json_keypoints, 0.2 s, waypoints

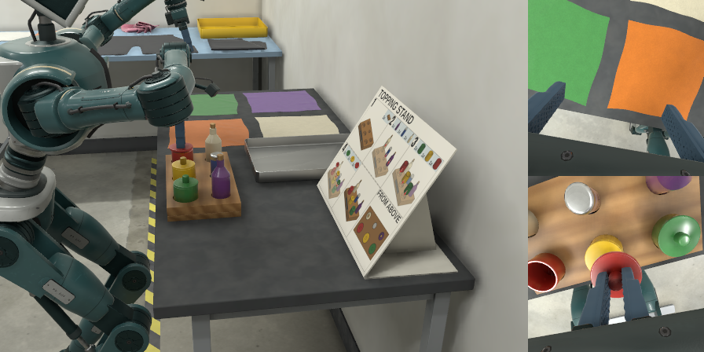R 323 -108 940, 0 0 -100, -7 -100 0, 15. L 374 462 1056, 24 0 -97, 0 -100 0, 110. Base. Camera 304 -1444 1448, 15 90 -41, 99 -16 1
{"right": {"points": [322.8, -107.3, 1060.1, 323.9, -90.2, 940.1, 321.6, -124.9, 940.1]}, "left": {"points": [344.8, 461.9, 1172.6, 374.1, 396.6, 1056.5, 374.2, 526.6, 1056.1]}, "base": [0.0, 0.0, 0.000]}

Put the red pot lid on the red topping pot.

{"right": {"points": [325.5, -57.4, 1060.7, 325.6, -46.9, 940.7, 325.1, -66.9, 940.6]}, "left": {"points": [344.7, 462.1, 1172.1, 374.0, 396.7, 1056.0, 374.1, 526.6, 1055.5]}}
